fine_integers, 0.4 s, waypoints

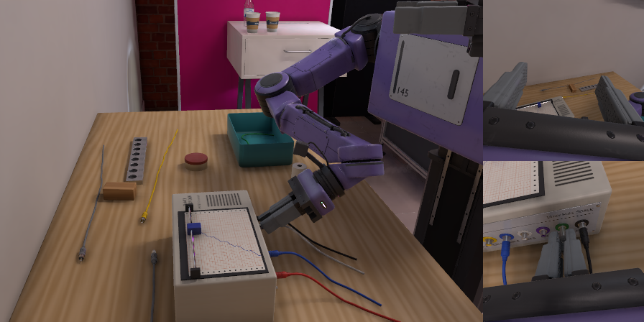R 503 20 837, 78 -23 -58, -29 -96 0, 9. L 429 197 1234, 71 -70 -7, -71 -71 -2, 94. Base. Camera 860 616 1297, -40 -81 -43, -90 43 3
50293,1982,83713,26533,-3921,13621,950,42883,19719,123359,18285,-7791,17217,9400,0,0,0

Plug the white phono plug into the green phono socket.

52129,1341,83497,26417,-3894,13800,0,42920,19672,123354,18289,-7794,17215,9400,-20,0,1
